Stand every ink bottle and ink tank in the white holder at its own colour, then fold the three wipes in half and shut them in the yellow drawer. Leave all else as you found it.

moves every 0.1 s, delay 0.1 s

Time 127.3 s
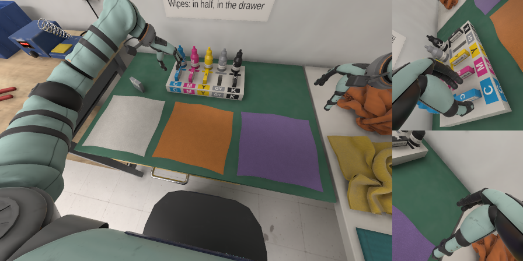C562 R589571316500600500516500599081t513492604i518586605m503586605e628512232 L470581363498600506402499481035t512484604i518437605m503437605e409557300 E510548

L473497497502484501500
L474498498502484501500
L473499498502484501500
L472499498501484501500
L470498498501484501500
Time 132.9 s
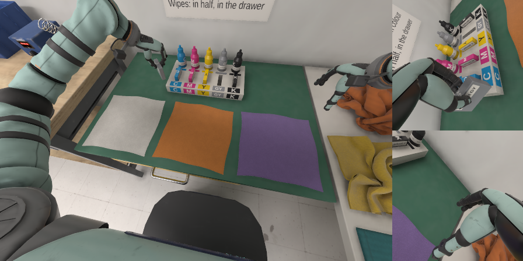C562 R590571316500600500516500599081t513492604i518586605m503586606e628512232 L464576360494599515407499464010t513474604i517451605m503452605e398553293 E510548

L540497498501516499500
L540497499500515499500
L540497499500514500500
L540498499501513500500
L540499499501512500500
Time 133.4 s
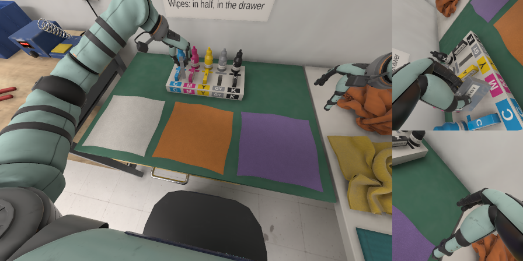C562 R589571316500600500516500599081t513492604i518586605m503586606e628512232 L486575361498599516400500493010t513474604i517451605m503452605e415554303 E510548

L540500499500512500500
L540501499500512500500
L540501499501511499500
L539503499501509499500
L536509499500505500500
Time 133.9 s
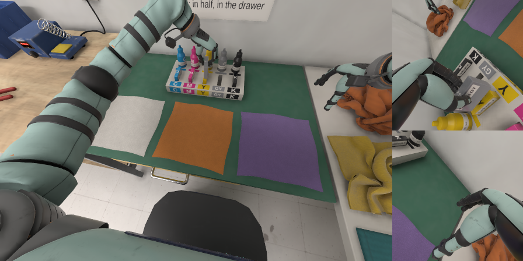C562 R589571316500600500516500599081t513492604i518586605m503586606e628512232 L509576361502599516401500516010t513474604i517451605m503452605e436552309 E510548

L531515499
L521516499501500500500
L510513499
L503506499
hold
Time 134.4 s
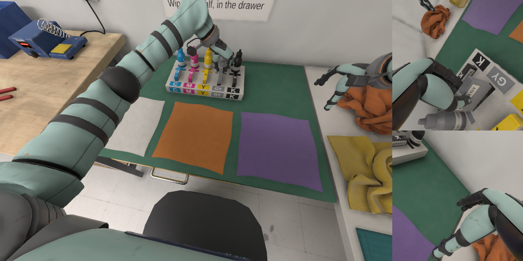C562 R589571315500600500516500599081t513492604i518586605m503586605e628512232 L522584361502599516402499519010t513474604i517451605m503452605e450554308 E510548

Lt499487496i500507498
hold
hold
hold
L498498499
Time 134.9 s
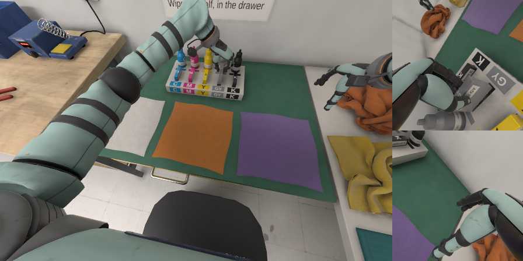C562 R589571316500600500516500599081t513492604i518586605m503586605e628512232 L522584361502599516402499519010t512474604i517451605m503452605e450554308 E510548

hold
hold
L498498498
hold
hold
L499499499500501499500
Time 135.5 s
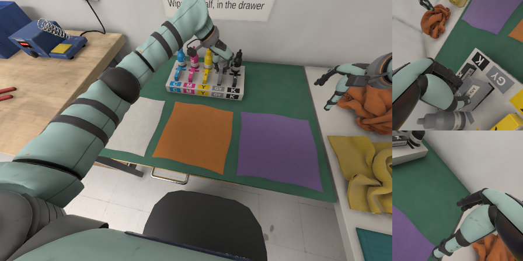C562 R589571315500600500516500599081t513492604i518586605m503586606e628512232 L522584361502599516402499518010t512474604i517451605m503452605e450554308 E510548

L499500499500502498500
L499501499500502498500
L499501499500502498500t501487496m500506497
hold
hold
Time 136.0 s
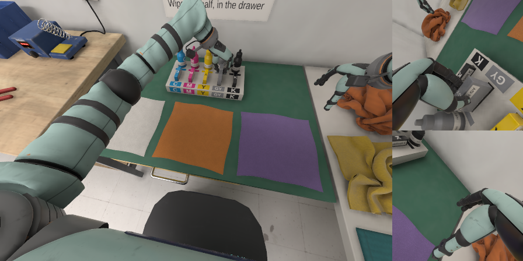C562 R589571315500600500516500599081t513492604i518586605m503586606e628512232 L522585362506599516402502522010t512474604i517451605m503452605e450555308 E510548

L498498498
hold
hold
hold
L499499498500501500500
L499500498500502500500
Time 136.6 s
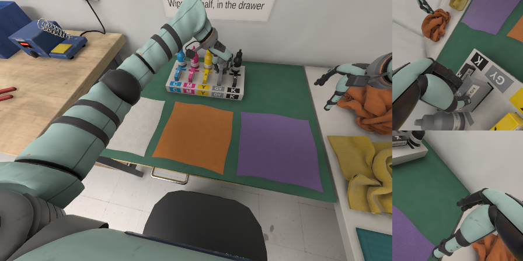C562 R589571315500600500516500599081t513492604i518586605m503586606e628512232 L522585361506599516402502522010t513474604i517451605m503452605e450555308 E510548

L499500499
L499501499
L498503498
L498504498
L498503499
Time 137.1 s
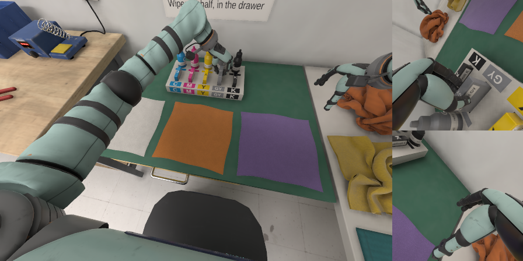C562 R589571315500600500516500599081t513492604i518586605m503586606e628512232 L522587361506599516403502523010t513474604i517451605m503452605e451556308 E510548

L499503499
L499503499
L499503498
L499503498
L499504499
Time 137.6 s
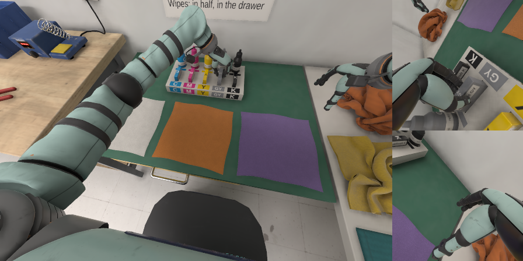C562 R589571315500600500516500599081t513492604i518586605m503586606e628512232 L522590361506599516403502523010t513474604i517451605m503452605e451557308 E510548

L499504499
L499503498
L498503498
L498503498
L499501499
